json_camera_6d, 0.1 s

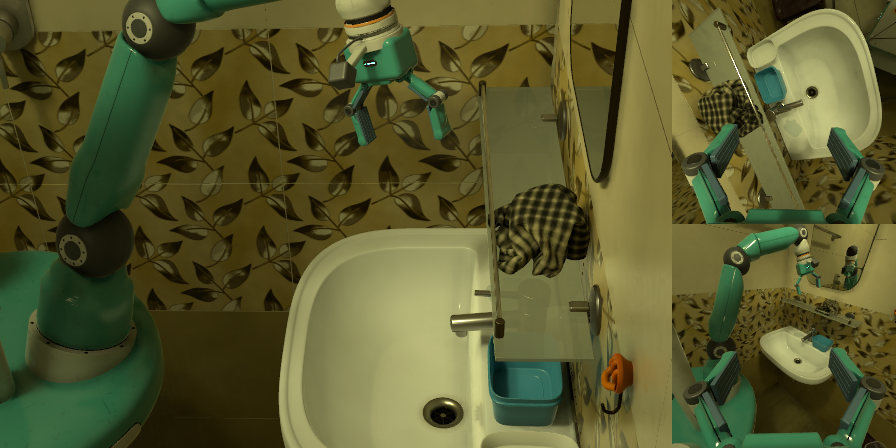R -412 77 1145, 73 -40 56, 68 32 -66, 96. L 85 -104 1377, 29 89 36, -81 2 59, 96. Camera 2030, -5 -79 -61
{"right": {"position": [-0.412, 0.077, 1.145], "rotation": [-0.083, -0.862, -0.500, 0.682, 0.316, -0.659], "gripper": 0.096}, "left": {"position": [0.085, -0.104, 1.377], "rotation": [-0.511, 0.462, -0.724, -0.809, 0.024, 0.587], "gripper": 0.096}}

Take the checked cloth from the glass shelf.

{"right": {"position": [-0.411, 0.077, 1.145], "rotation": [-0.084, -0.862, -0.500, 0.683, 0.316, -0.659], "gripper": 0.096}, "left": {"position": [0.108, -0.099, 1.370], "rotation": [-0.617, 0.506, -0.602, -0.718, -0.050, 0.694], "gripper": 0.096}}
